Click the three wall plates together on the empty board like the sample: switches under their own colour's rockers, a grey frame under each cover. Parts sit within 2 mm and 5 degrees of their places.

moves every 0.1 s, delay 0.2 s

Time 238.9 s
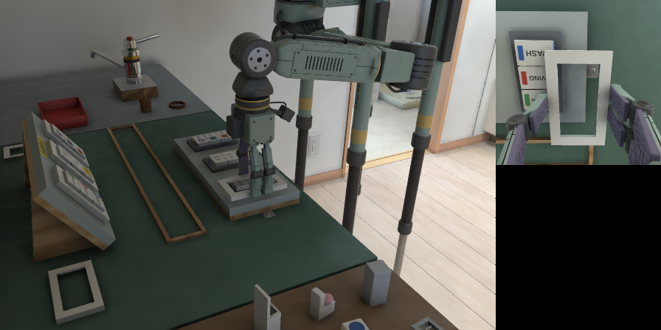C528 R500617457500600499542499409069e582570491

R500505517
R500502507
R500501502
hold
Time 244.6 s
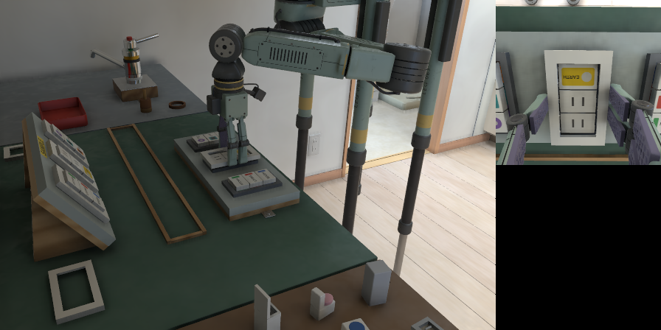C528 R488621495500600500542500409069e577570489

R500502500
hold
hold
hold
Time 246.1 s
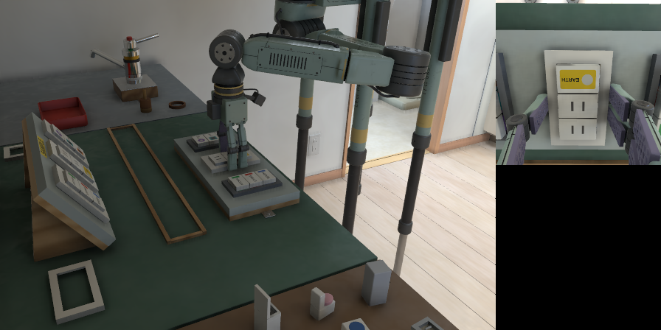C528 R488624495500600500542500409069e577572488

R500483501
R497482507e496487498
R493486514e491486496
R487490527
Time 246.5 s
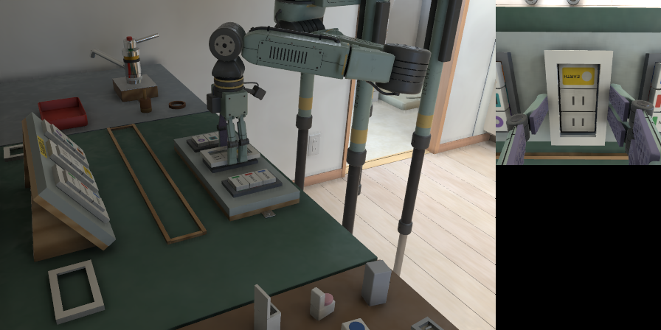C528 R488619495500600500543500409069e577571489

R481494539
R478499544
R479504542e463491486
R485507531
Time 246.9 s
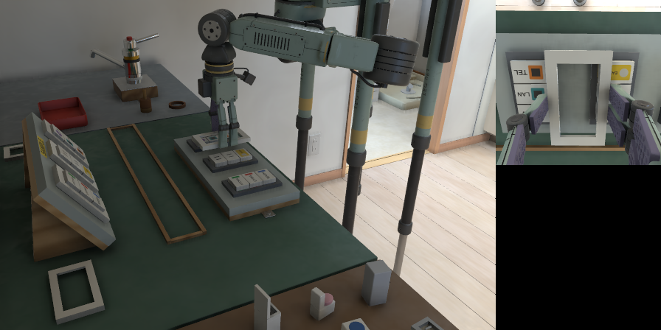C528 R481615509500600499542499409069e569566485

R491508520
R496506509
hold
hold
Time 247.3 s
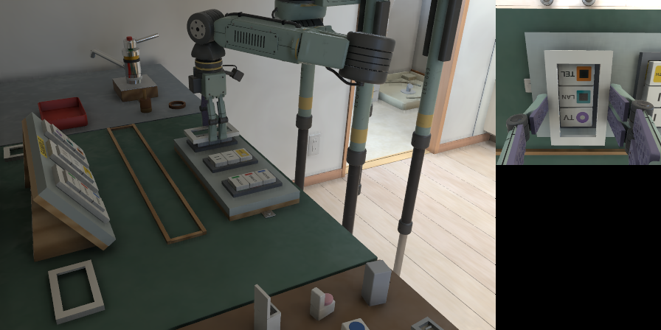C528 R475618521500600500542500409069e556563480

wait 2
R500501500
R500502500
R500504500
R500506500
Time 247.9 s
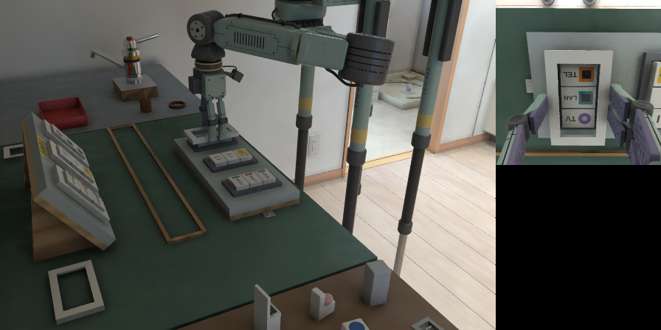C528 R475618521500600500542500409069e556564480

R501507500
R501505500
R500504500
hold
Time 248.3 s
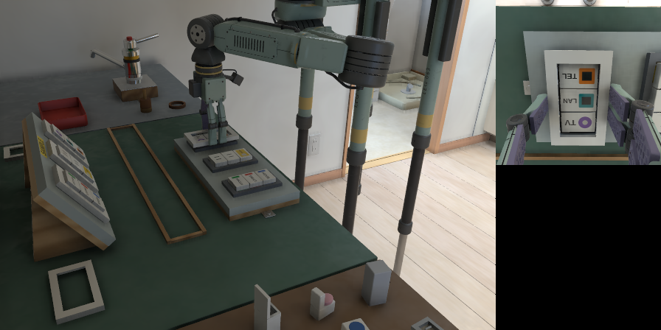C528 R476621521500600500542500409069e556565480

hold
hold
R500502500
R500505500
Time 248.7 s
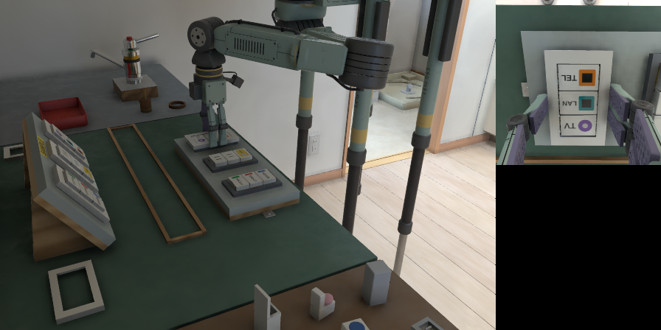C528 R476622521500600500542500409069e556565480

R500509500
R500512500
R500511500
R500513500
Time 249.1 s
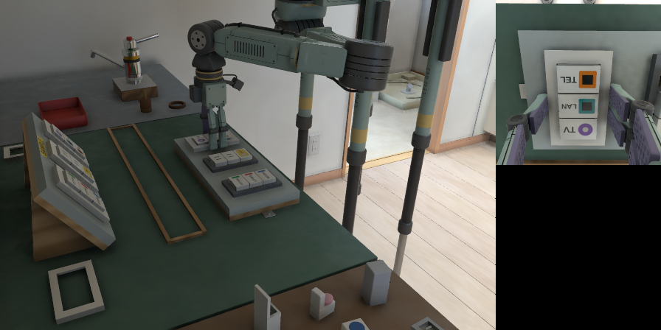C528 R476624521500600500542500409069e556566480

R500514500
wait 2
R499507500
R499501500501500500510
R500500500
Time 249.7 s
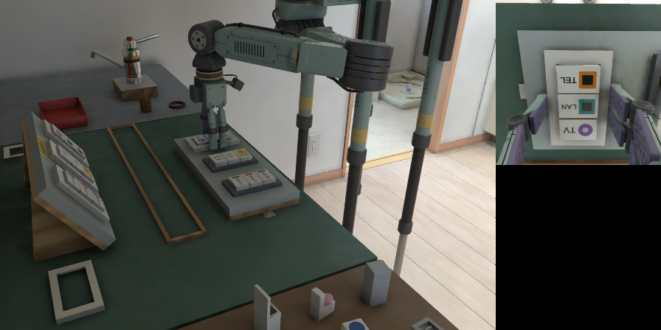C528 R476624521500600499542500409069e556567480

hold
hold
hold
R499498500
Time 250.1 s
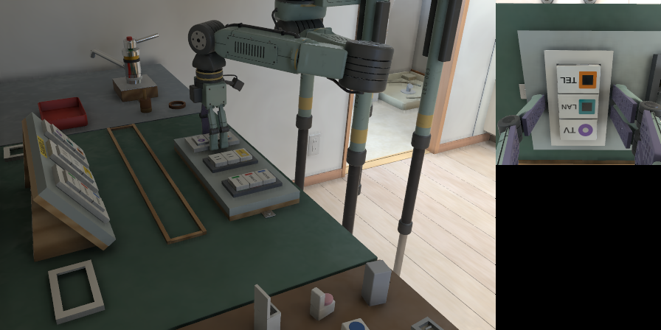C528 R476624521500600500542500409079e556567480

R500497500
R500494500e500492501
R499491500e498491501
R493488500
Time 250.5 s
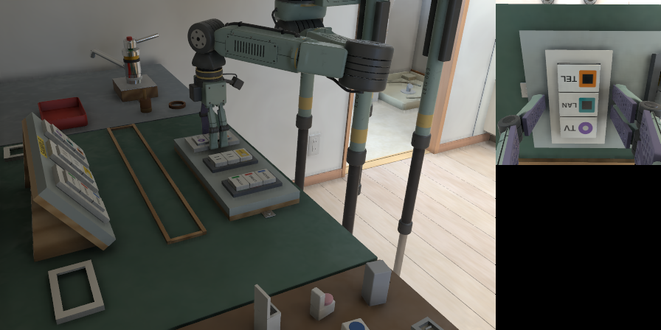C528 R476623521500600500542500409079e556567480

R484488500
R470490501
R455491501
R443494501
